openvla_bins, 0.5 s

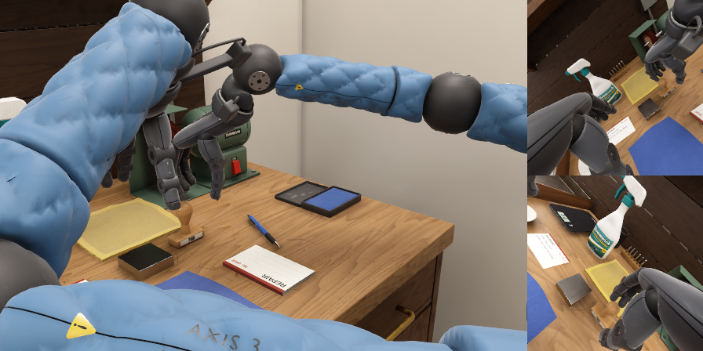R -107 21 819, 2 93 36, -92 -12 38, 46, tips 17 15 124, 26 78 125, 6 78 125, -15 79 121. L -145 12 597, 2 93 36, 73 23 -65, 96, tips 17 13 122, 29 -106 123, 6 -107 125, -18 -107 121. Camera 424, -2 -93 -36

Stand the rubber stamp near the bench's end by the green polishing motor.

107 158 163 128 128 128 123 128 128 128 128 128 128 128 128 128 128 128 128 128 128 128 128 128 128 255 128 128 128 128 128 128 128 128 128 128 128 128
